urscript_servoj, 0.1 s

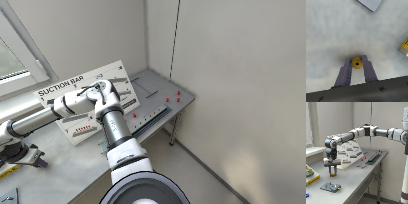R joints -12 95 -100 98 -87 79 -60, 504 452 18, 0 0 -100, 20 98 0, 24. Torso joints 605. Base. Head -9 46. Camera 250 -13 598, 69 -11 -72, -16 -99 0
servoj([-0.2021, 1.6497, -1.7512, 1.7107, -1.5152, 1.3833, -1.0392])
rq_move(200)
set_torso([0.605])
set_base([0.000, 0.000, 0.0000])
set_head([-0.1586, 0.7991])

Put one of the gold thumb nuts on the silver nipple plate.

servoj([-0.1760, 1.6769, -1.7241, 1.7379, -1.4891, 1.4042, -1.0581])
rq_move(252)
